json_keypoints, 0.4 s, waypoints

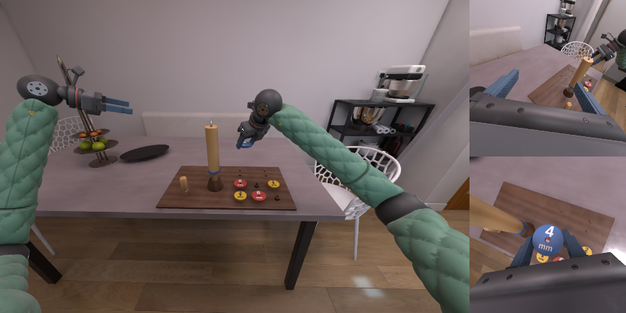R 742 159 237, 35 40 -84, 75 -66 0, 57. L 625 601 383, 76 -57 -31, -62 -78 -7, 110. Camera 148 31 493, 85 25 -46, 28 -96 0
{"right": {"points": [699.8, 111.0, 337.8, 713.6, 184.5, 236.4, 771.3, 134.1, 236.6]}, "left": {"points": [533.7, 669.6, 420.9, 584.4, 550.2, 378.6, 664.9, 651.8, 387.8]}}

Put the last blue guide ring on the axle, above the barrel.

{"right": {"points": [684.2, 182.4, 456.7, 695.0, 251.0, 353.8, 746.7, 213.5, 354.0]}, "left": {"points": [533.6, 669.5, 421.0, 584.3, 550.1, 378.6, 664.8, 651.7, 388.0]}}
